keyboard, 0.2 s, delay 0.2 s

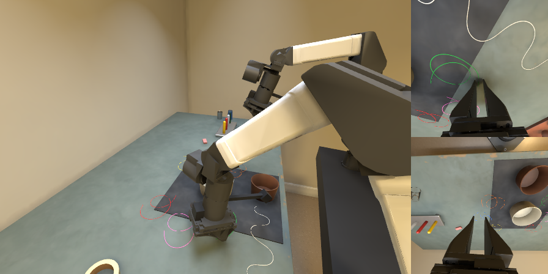R 222 274 688, -25 96 11, -42 -1 -91, 23. L 51 444 342, -13 99 -2, 32 2 -95, 15. Camera 1260, 0 42 91, 100 -1 0

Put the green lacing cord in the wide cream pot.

-
